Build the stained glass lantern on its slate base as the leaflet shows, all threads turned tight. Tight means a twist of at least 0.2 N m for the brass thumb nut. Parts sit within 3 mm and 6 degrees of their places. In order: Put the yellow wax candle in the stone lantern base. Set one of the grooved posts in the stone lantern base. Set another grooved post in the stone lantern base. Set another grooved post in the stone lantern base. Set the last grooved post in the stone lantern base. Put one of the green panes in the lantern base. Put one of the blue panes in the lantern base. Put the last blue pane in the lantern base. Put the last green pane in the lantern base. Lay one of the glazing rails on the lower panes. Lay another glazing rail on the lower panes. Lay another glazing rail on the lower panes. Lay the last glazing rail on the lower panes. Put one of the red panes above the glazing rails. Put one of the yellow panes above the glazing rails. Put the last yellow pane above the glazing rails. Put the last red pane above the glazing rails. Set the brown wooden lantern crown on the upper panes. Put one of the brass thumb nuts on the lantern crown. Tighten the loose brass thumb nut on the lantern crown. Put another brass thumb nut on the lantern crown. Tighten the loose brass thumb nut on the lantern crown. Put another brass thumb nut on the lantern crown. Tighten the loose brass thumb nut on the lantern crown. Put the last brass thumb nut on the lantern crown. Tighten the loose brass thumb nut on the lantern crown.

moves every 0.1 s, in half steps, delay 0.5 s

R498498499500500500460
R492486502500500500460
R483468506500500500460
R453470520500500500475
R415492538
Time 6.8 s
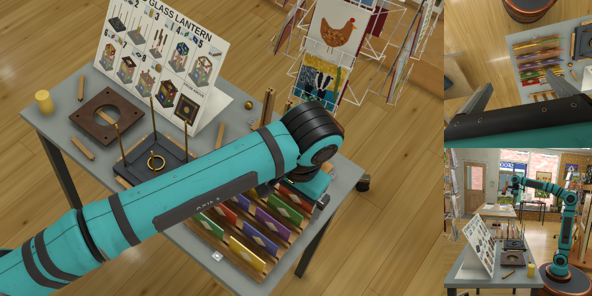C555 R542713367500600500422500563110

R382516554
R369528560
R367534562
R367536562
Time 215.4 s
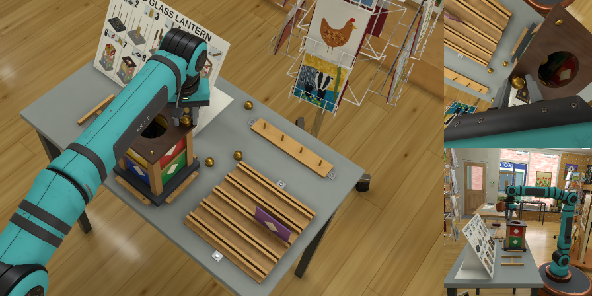C555 R488738434500600500404501471033

R500498498500374500500
R498498499500372500500
R500498498500372500500
R500496498500372498500
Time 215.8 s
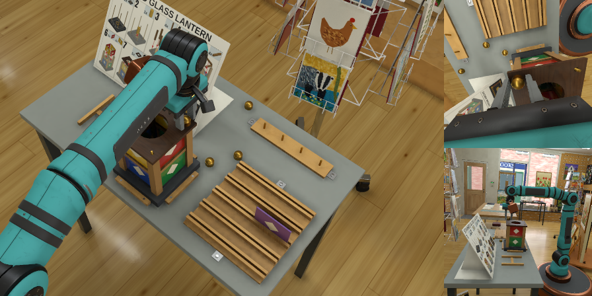C555 R488738434500600501456501410033

R500498498500394498500
R500498498500436500500
R500498498498476500467
hold
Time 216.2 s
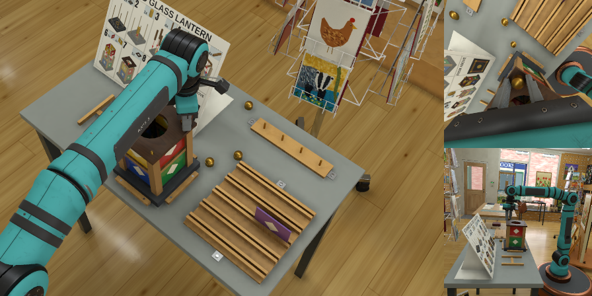C555 R488737434500600501535501406033

hold
hold
hold
hold
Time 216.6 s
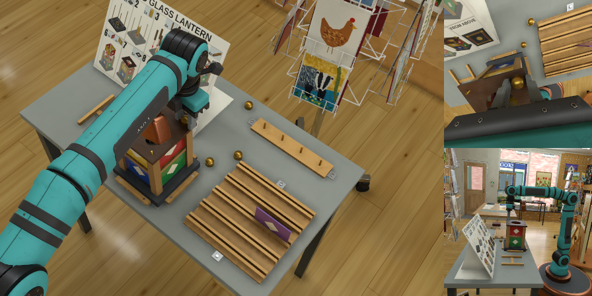C555 R488737434500600500575501434032

R500498498500546500500
R500498498500590500500
R500498498500622500500
R500498498502626500500
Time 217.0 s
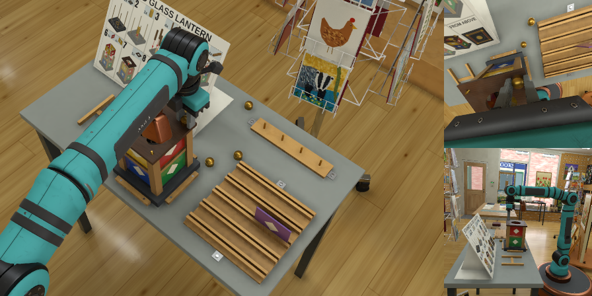C555 R488737434500600500574500433024

R500498498502628500500
R500498498500628500500
R500498498500628500500
R500498498500628500500
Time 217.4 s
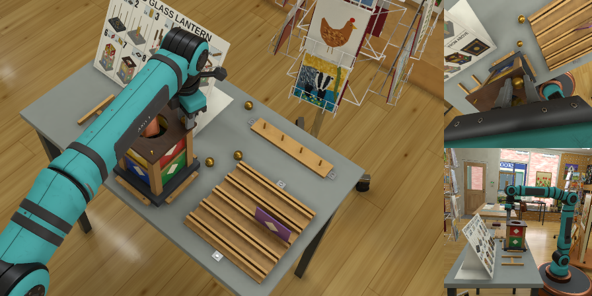C555 R488737434500600500538500408024

R500498498502626500500
R500498498502626500500
R500498498502628500500
R500498498500628498500
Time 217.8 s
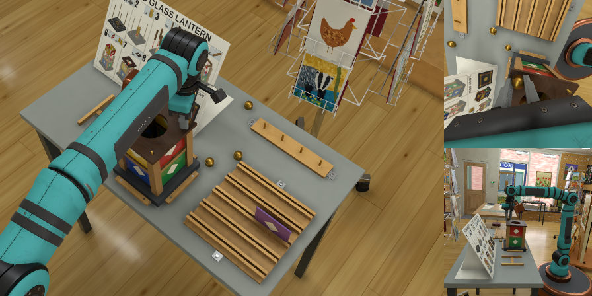C555 R488737434500600499459499409024

R500498498500628498500
R500498498500626498500
R500498498501628498500
R500498498501628498500
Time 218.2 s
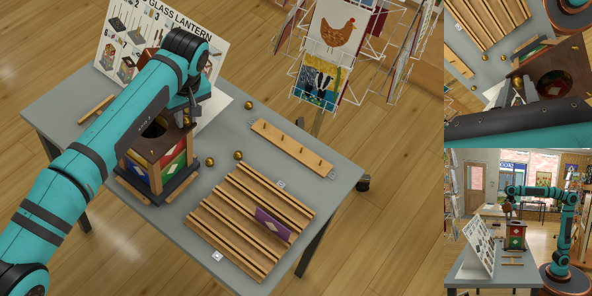C555 R488737434499600500405499468024

R500498498500628498500
R500498498500626500500
R500498498500626500500
R500498498500628500500
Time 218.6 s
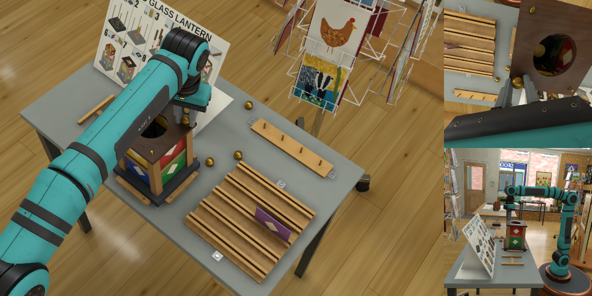C555 R488737434499600500412500547024

R500498498500628500500
R500498498500628500500
R500498498498626500500
R500498498498628500500
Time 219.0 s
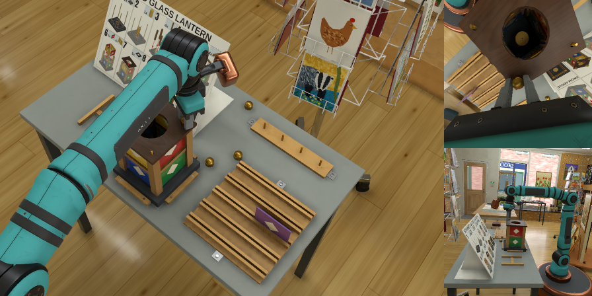C555 R488738434500600500473500596024

R500498498500628500500
R500498498500628500500
R500498498500626500500
R500498498500626500500
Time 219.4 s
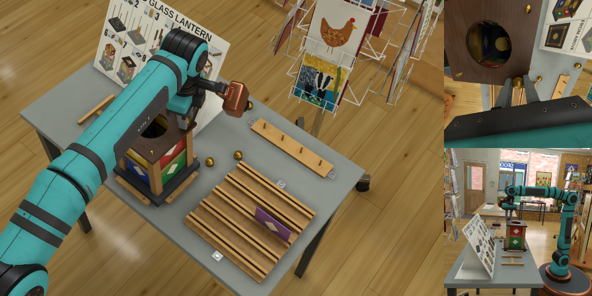C555 R488738434500600500552500585024

R500498498500606500500
R500498498500564500500
R500498498500526500510
R500498498500506500509
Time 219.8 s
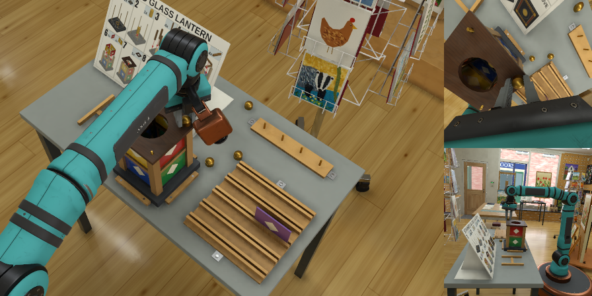C555 R488738434500600500598500521024

hold
hold
hold
hold
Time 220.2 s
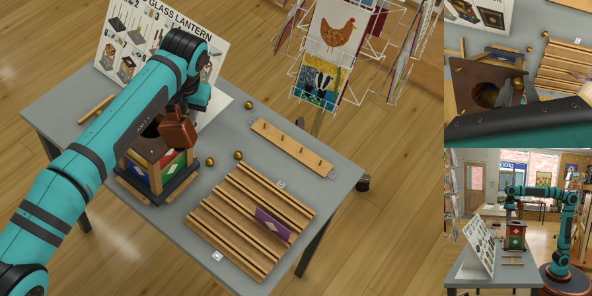C555 R488738434500600500596500473025

R499498496500454500500
R499498496500408500500
R500498498500376500500
R500498498500372500500
R498498499500372500500
R498498499500372500500
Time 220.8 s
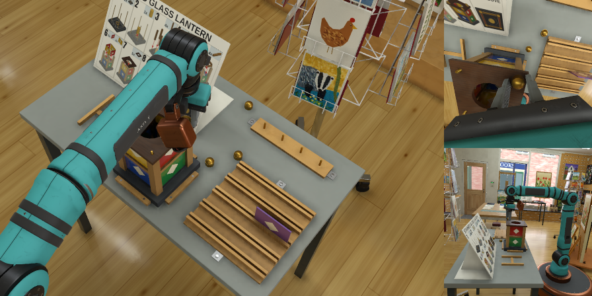C555 R488738434500600500598500478033

R500498498500374500500
R500498498500374500500
R500498498502372500500
R500496498502372500500
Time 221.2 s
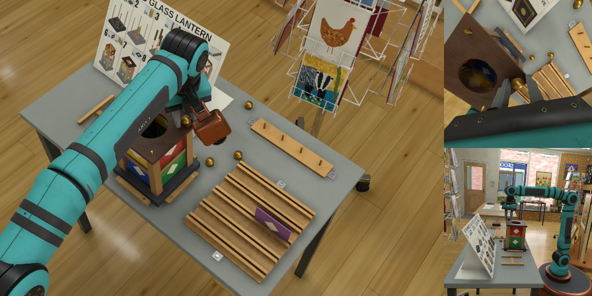C555 R488738434500600500584500555033

R500496498502372500500
R500498498502374500500
R500498498502374500500
R499498496500374500500
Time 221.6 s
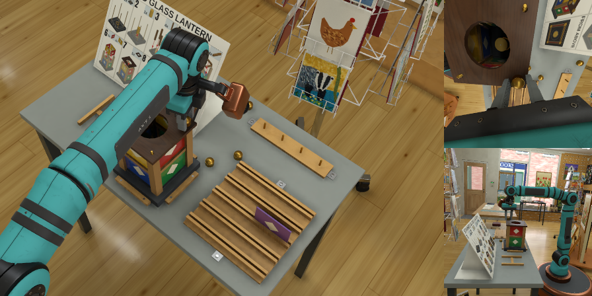C555 R488738434500600499518501598033

R499498496500372500500
R500498498500372500500
R500498498500372500500
R500496498500372500500
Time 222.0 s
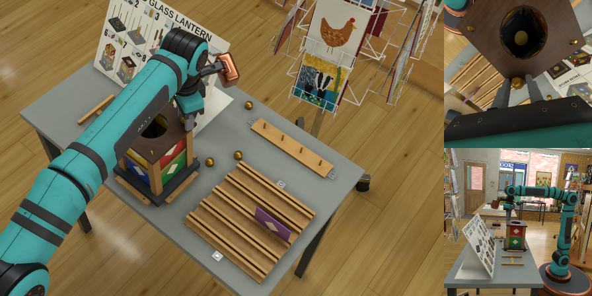C555 R488738434500600500441500580033

R500498498500372502500
R500498498500374502500
R500498498500374502500
R500498498500374500500
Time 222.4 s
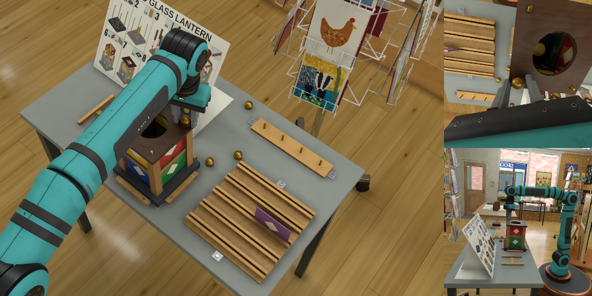C555 R488738434501600500401501512033

R500498498500372500500
R500498498500372500500
R500498498500372500500
R500496498500374500500
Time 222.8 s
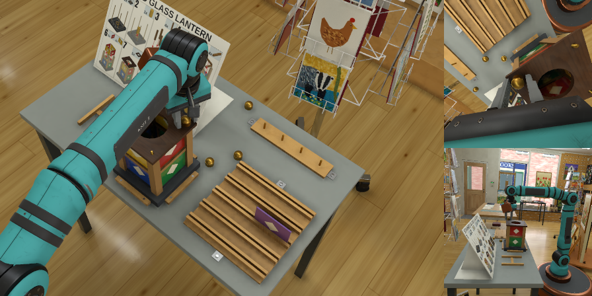C555 R488738434500600500423500436033

R500498498498374500500
R500498498498372499500
R500498498500392498500
R498498499500436500500
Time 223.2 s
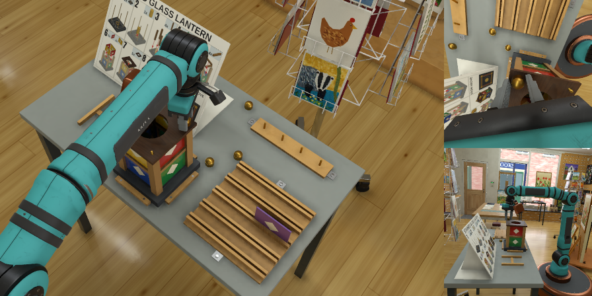C555 R488738434500600501495501400033

R498496499500476500467
hold
R500498498
hold
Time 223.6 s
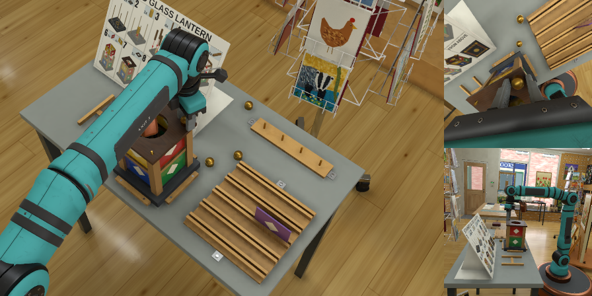C555 R488738434500600500567500426033

hold
hold
R500498498500546500500
R500498498500590500500
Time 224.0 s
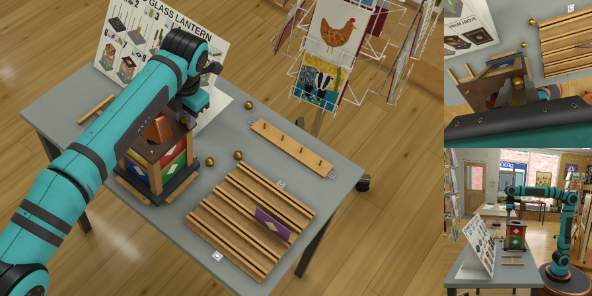C555 R488738434500600500575500433025

R500498498500622500500
R500498498500626500500
R500498498500628500500
R500498498500628500500
R500498498500628500500
R500498498500628500500
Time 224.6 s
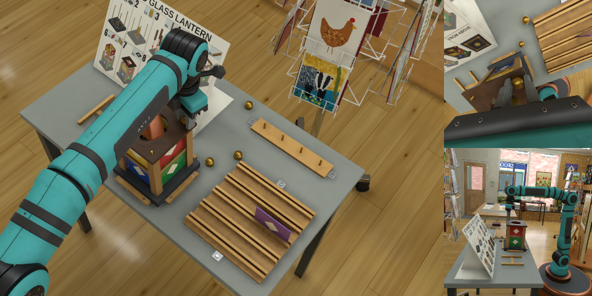C555 R488738434500600500547500412025

R500498498500628500500
R500498498500628500500
R500498498500626500500
R500498498500626500500
